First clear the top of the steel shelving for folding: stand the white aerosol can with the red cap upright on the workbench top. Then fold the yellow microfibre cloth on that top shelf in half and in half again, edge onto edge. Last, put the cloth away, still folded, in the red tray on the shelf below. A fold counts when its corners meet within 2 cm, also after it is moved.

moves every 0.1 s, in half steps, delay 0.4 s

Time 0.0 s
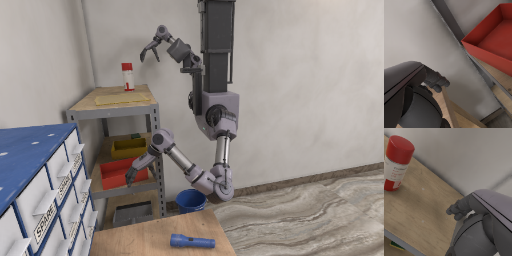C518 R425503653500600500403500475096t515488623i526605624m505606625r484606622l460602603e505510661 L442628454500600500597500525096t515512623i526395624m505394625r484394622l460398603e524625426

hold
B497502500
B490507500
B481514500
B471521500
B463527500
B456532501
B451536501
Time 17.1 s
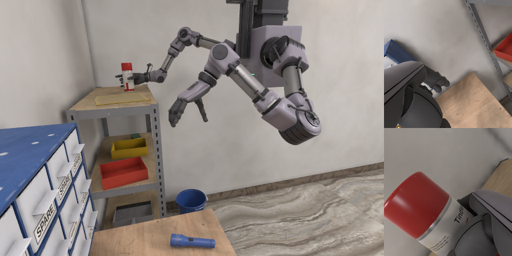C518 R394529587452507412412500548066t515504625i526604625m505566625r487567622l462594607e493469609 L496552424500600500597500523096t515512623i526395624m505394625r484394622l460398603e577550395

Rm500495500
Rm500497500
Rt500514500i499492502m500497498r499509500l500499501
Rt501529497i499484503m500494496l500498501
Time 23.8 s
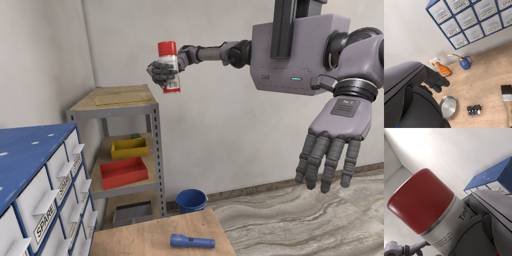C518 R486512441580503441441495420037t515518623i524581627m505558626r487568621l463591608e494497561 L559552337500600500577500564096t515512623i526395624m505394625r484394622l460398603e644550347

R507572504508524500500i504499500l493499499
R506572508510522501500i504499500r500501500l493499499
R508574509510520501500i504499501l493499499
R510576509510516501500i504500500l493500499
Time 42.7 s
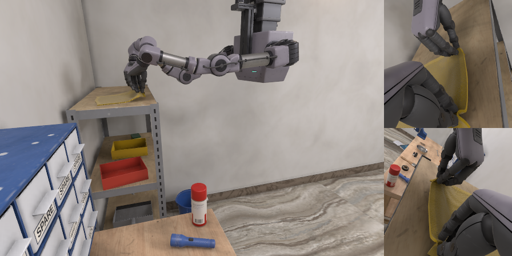C518 R422537548500600500494500400002t514535626i521552625m505550627r489547622l472548610e488527587 L436537513500600500575500433000t514463626i521448626m505448626r489453622l472452609e529509496

R541436460489498522500 L543436460497498510500
R541434460489498522500 L543436460498496508500
R541436460489500522500 L541434460495496509500
R543436459489500522500 L543432459495496509500
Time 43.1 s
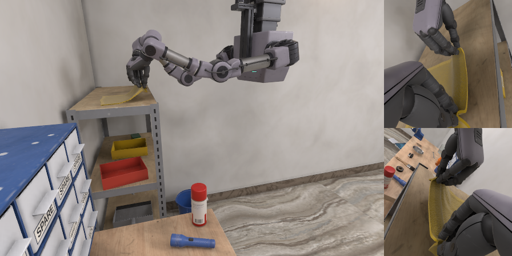C518 R427529543491599496494495400001t514535625i521552625m505551627r489547622l472548610e491531584 L441529508496600498576502435000t514463626i521448626m505448626r489453622l472452609e530516494

R541438460492498521500 L541436460496498507500
R541436460491498522500 L541436460495498509500
R541436460489500522500 L540436462495496509500
R541438460489500522500 L542436462495496509500
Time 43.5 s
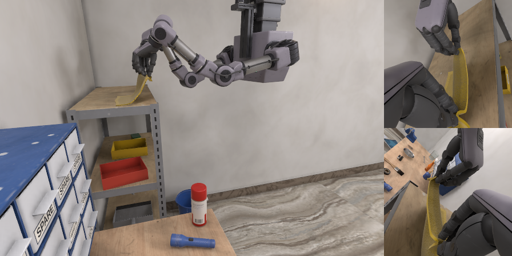C518 R435515534474596488496486401001t514535625i521552625m505551627r489547622l472548610e496532576 L450515500488599495577506437000t514463626i521448626m505447626r489453622l472452609e532519489

R535444465492500521500 L537442465498498508500
R529458473494500515500 L529456473498498506500
R520472483495500509500 L518470482
R509486492 L509486492
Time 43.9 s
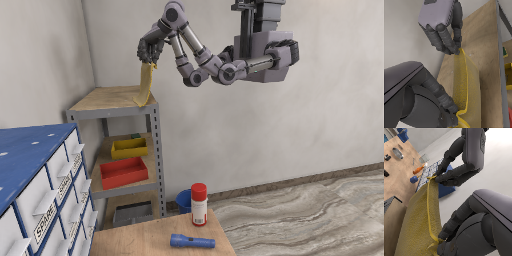C518 R444501525459589481500478402001t514535625i521552625m505551627r489547622l472548610e502530564 L459501491481598491578510438000t514463626i521448626m505447626r489453622l472452609e534517482

R501494496499498502500
hold
R500502500500500500500
L500500500499500502500
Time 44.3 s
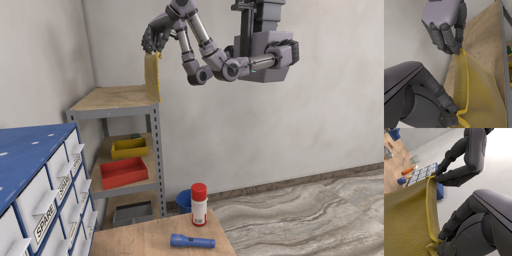C518 R450491519449582476502473404001t514535625i521552625m505551627r489547622l472548610e508526556 L465491485477597490579512439000t514463625i521448626m505447626r489453622l472452609e536513476

hold
hold
hold
hold
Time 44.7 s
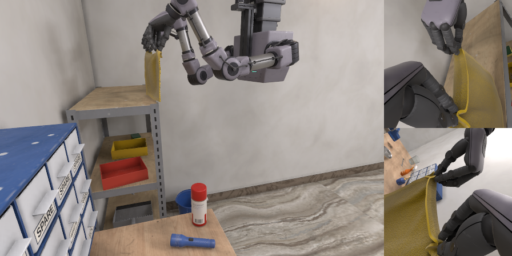C518 R450490518448582476503473404001t514535625i521552625m505551627r489547622l472548610e508526555 L465490485477597490579512439000t514463625i521448626m505447626r489453622l472452609e536512476

hold
hold
hold
hold
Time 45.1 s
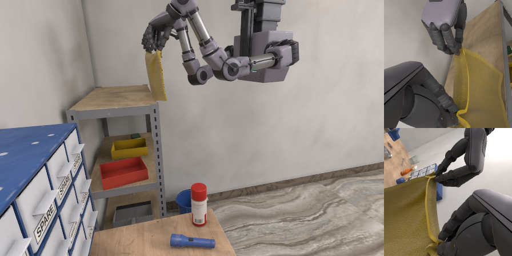C518 R450490518448582476503473404001t514535625i521552625m505551627r489547622l472548610e508526555 L465490485476597489578513439000t514463625i521448626m505447626r489453622l472452609e536513476

hold
hold
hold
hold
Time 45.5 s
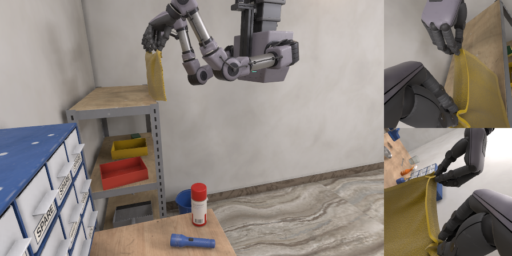C518 R450490518448582476503473404001t514535625i521552625m505551627r489547622l472548610e508526555 L465490485476597489578513439000t514463625i521448626m505447626r489453622l472452609e536513476

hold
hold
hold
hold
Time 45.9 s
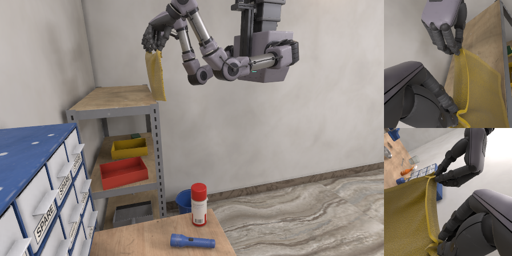C518 R450490518448582476503473404001t514535625i521552625m505551627r489547622l472548610e508526555 L465490485476597489578513439000t514463625i521448626m505447626r489453622l472452609e536513476

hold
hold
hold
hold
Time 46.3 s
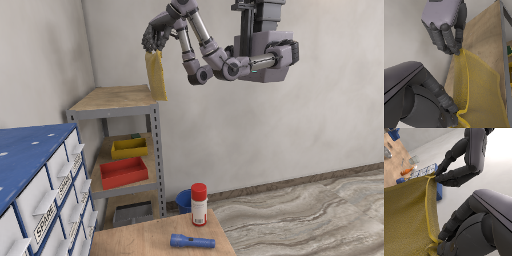C518 R450490518448582476503473404001t514535625i521552625m505551627r489547622l472548610e508526555 L465490485476597489578513439000t514463625i521448626m505447626r489453622l472452609e536513476

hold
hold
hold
B499503497
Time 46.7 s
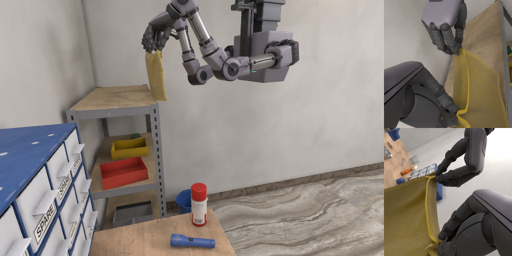C518 R450490518448582476503473404001t514535625i521552625m505551627r489547622l472548610e508526555 L465490485476597489578513439000t514463625i521448626m505447626r489453622l472452609e536513476

B494513486
R500500500 B488527470
B483539456
B480544450
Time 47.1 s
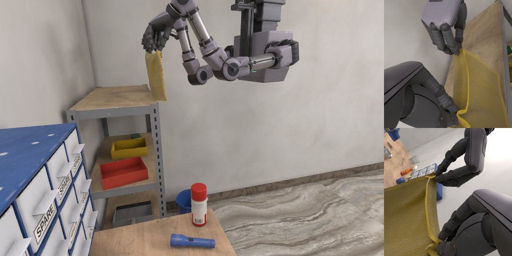C518 R450490518448582476503473404001t514535625i521552625m505551627r489547622l472548610e508526555 L465490485476597489578513439000t514463625i521448626m505447626r489453622l472452609e536513476

B481542453
B486533463
L498500499 B493517481
hold
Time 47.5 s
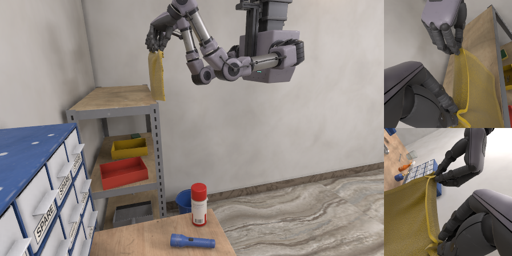C518 R454490523446582480495473404001t514535625i521552625m505551627r489547622l472548610e515526555 L467490488476597491573512433000t514463625i521448626m505447626r489453622l472452609e537512474

hold
hold
hold
hold
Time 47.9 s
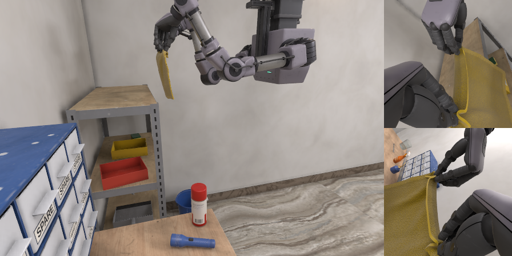C518 R462490528445582486485473405001t513535625i521552625m505551627r489547622l472548610e526526554 L471490492475597494566512426000t514463625i521448626m505447626r489453622l472452609e539513471

hold
hold
hold
hold
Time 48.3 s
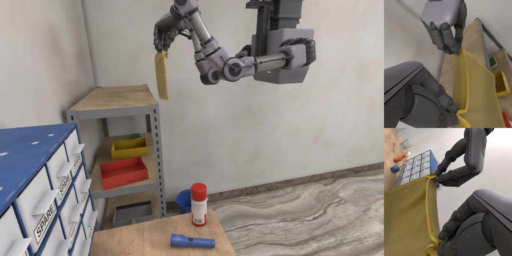C518 R462490529445582486485473405001t513535625i521552625m505551627r489547622l472548610e526526554 L471490492475597494566513426000t514462625i521448626m505447626r489453622l472452609e538513471

hold
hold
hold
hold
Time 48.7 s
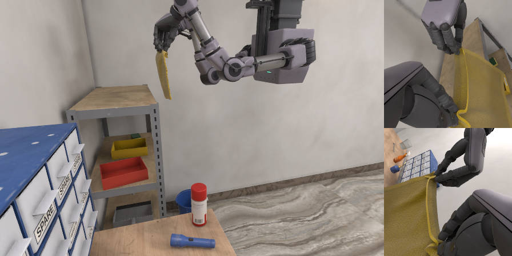C518 R462490529445582486485473405001t513535625i521552625m505551627r489547622l472548610e526526554 L471490492475597494566513426000t514462625i521448626m505447626r489453622l472452609e538513471

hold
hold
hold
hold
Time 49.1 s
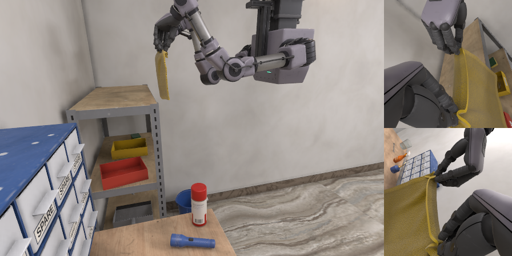C518 R462490529445582486485473405001t513535625i521552625m505551627r489547622l472548610e526526554 L471490492475597494566513426000t514462625i521448626m505447626r489453622l472452609e538513471

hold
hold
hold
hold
